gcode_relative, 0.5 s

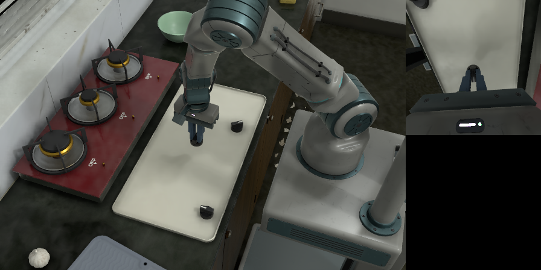R 412 -8 82, 0 0 -100, 100 -7 0, 11. Camera 100 828 1067, 22 -64 -74, -94 -34 1

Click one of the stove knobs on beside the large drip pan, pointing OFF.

G91 G1 X94.3 Y69.1 Z35.8 A-0.2 B0.5 C51.3 S0.1
